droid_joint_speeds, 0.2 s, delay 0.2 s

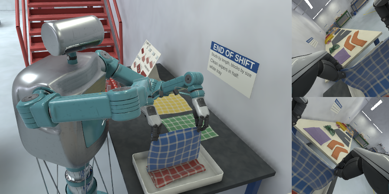R joints 109 -2 -104 101 83 -113 155, 413 -26 223, 6 -8 -99, 56 -82 10, 0, tips 17 38 125, 21 50 125, 4 46 125. L joints 60 16 -28 83 56 -85 -20, 585 93 223, 5 -8 -100, -57 82 -9, 0, tips 14 -41 125, 20 -52 126, 3 -47 125. Torso joints 338. Base. Camera 567 -758 834, -23 84 -49, 96 27 2

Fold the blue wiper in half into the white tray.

[-0.02, 0.13, -0.25, 0.07, -0.14, 0.27, 0.00, 1.00, 0.000, 0.000, 0.000, 0.000, 0.000, 0.000, 0.000, 0.000, 0.000, 0.01, -0.16, -0.09, -0.33, -0.09, 0.23, -0.13, 1.00, 0.000, 0.000, 0.000, 0.000, 0.000, 0.000, 0.000, 0.000, 0.000, 0.005, 0.000, 0.000, 0.00]
